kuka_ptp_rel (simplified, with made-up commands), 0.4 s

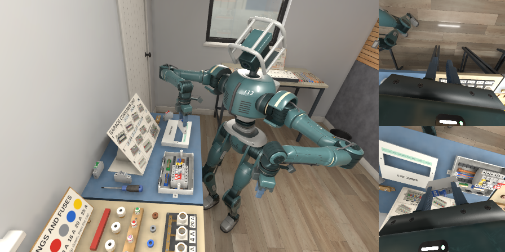R joints 94 44 -83 122 -83 97 -87, 366 -145 222, 0 -1 -100, 26 97 -1, 44. L joints 84 78 -77 111 -89 97 -17, 395 381 197, 0 1 -100, 77 64 0, 22. Torso joints 449. Base. Camera 949 566 847, -54 -61 -58, -77 63 6

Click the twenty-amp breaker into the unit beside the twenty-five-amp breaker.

R: PTP_REL {A1 -1.58, A2 -13.51, A3 -1.53, A4 -13.71, A5 -3.52, A6 -0.84, A7 -31.97}
R: GRIP(34.1)
L: PTP_REL {A1 0.11, A2 -0.01, A3 0.07, A4 -0.06, A5 0.09, A6 0.16, A7 -0.03}
SET_torso({t1 -1.2})
